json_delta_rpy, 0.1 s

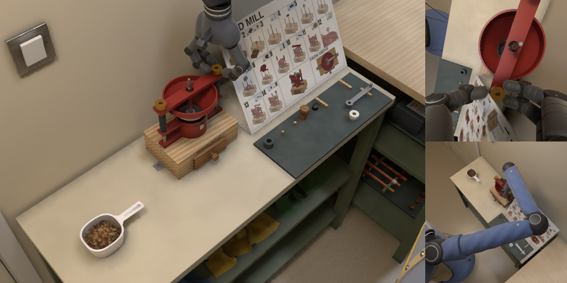R 742 -278 216, 0 0 -100, 100 1 0, 26, tips 0 -26 158, 15 21 160, -15 22 161. Base. Camera 243 515 1095, 34 -53 -78, -84 -55 0

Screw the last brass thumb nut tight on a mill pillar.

{"arm": {"position": {"x": 0.3, "y": -0.5, "z": 0.1}, "rotation": {"roll": 0.0, "pitch": 0.0, "yaw": 10.2}, "grip": 0.18}}
